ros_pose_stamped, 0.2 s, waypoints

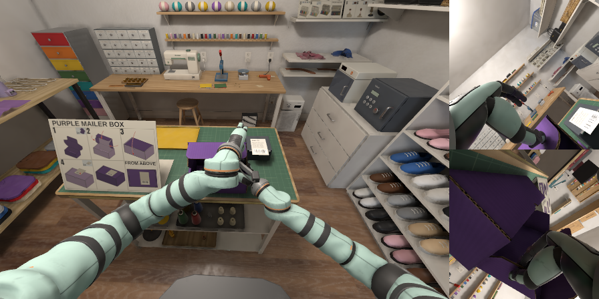R 515 -42 140, 100 1 0, -1 100 2, 0, tips 14 20 104, 16 29 100, 4 30 100. L 506 -33 256, 66 -15 -74, -72 16 -68, 59, tips 14 -4 105, 17 -75 105, 3 -76 105. Base. Head 3 41. Camera 102 3 601, 72 4 -69, 5 -100 0
right_pose: {position: {x: 0.5151, y: -0.0419, z: 0.1404}, orientation: {x: 0.002, y: 0.706, z: 0.010, w: 0.708}}
right_gripper: {position: 0.0000}
right_thumb: {thumb_x: 0.0138, thumb_y: 0.0199, thumb_z: 0.1043}
right_index: {index_x: 0.0162, index_y: 0.0290, index_z: 0.0996}
right_middle: {middle_x: 0.0044, middle_y: 0.0305, middle_z: 0.1004}
left_pose: {position: {x: 0.5063, y: -0.0327, z: 0.2560}, orientation: {x: -0.583, y: 0.727, z: -0.286, w: 0.224}}
left_gripper: {position: 0.0590}
left_thumb: {thumb_x: 0.0141, thumb_y: -0.0039, thumb_z: 0.1047}
left_index: {index_x: 0.0174, index_y: -0.0755, index_z: 0.1055}
left_middle: {middle_x: 0.0033, middle_y: -0.0756, middle_z: 0.1051}
base: {forward: 0.0000, left: 0.0000, turn_left: 0.000}
head: {pan: 0.050, tilt: 0.712}

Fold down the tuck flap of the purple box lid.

right_pose: {position: {x: 0.5153, y: -0.0419, z: 0.1408}, orientation: {x: 0.001, y: 0.706, z: 0.010, w: 0.708}}
right_thumb: {thumb_x: 0.0173, thumb_y: 0.0474, thumb_z: 0.0949}
right_index: {index_x: 0.0133, index_y: 0.0147, index_z: 0.0882}
right_middle: {middle_x: 0.0052, middle_y: 0.0265, middle_z: 0.0973}
left_pose: {position: {x: 0.5129, y: -0.0336, z: 0.2411}, orientation: {x: -0.599, y: 0.748, z: -0.225, w: 0.176}}
left_gripper: {position: 0.0649}
left_thumb: {thumb_x: 0.0111, thumb_y: 0.0021, thumb_z: 0.1037}
left_index: {index_x: 0.0172, index_y: -0.0749, index_z: 0.1052}
left_middle: {middle_x: 0.0032, middle_y: -0.0757, middle_z: 0.1051}
base: {forward: 0.0001, left: -0.0002, turn_left: 0.000}
